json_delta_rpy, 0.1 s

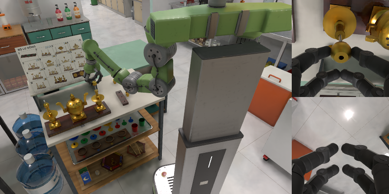R 388 -465 206, 22 -10 -97, 42 91 0, 3, tips 19 -10 146, 18 10 146, -18 10 147, -18 -10 147. L 408 545 242, 19 12 -97, -42 90 3, 26, tips 18 22 146, 18 -21 146, -18 -7 142, -18 7 142. Base. Camera -675 404 901, 78 -14 -61, -20 -98 -3

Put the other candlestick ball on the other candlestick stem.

{"left": {"position": {"x": 0.1, "y": -0.2, "z": -6.1}, "grip": 0.09}}
